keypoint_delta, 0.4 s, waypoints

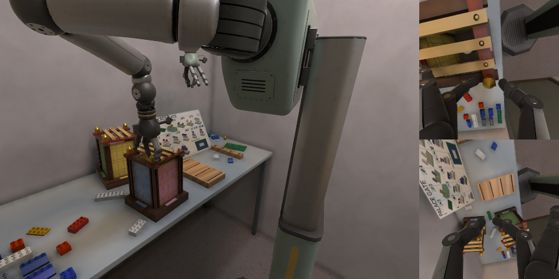R -92 116 1115, 1 100 0, 64 -1 -77, 12, tips 0 -16 145, 23 102 129, 0 14 147, -23 101 131. L -194 336 717, 6 100 5, 65 0 -76, 35, tips 0 26 145, 23 -101 131, 0 -26 147, -23 -99 132. Base. Camera 604, 1 34 94, 100 -4 0

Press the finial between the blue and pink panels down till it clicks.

R500500501504500496498500503t500500500i500500500m500500500r500502498 L508499506488500486482500493t500500500i500497497m500500500r500496496 B500500500
